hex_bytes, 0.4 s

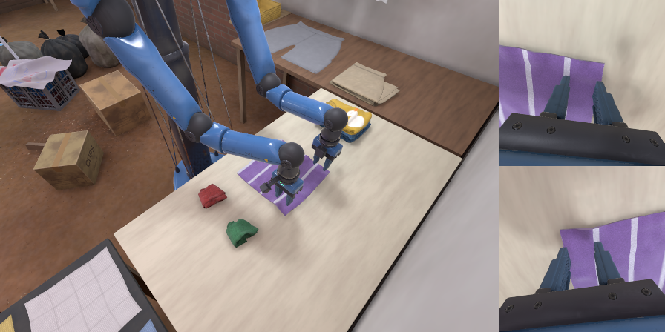R 109 757 458, 1 100 0, -69 0 72, 37. L 267 761 611, 0 100 0, 69 -1 -72, 36. Base. Camera 1566, -1 78 62, 100 2 0

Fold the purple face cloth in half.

7E07BA9188008008009A28408428EF8008008009D3800800800
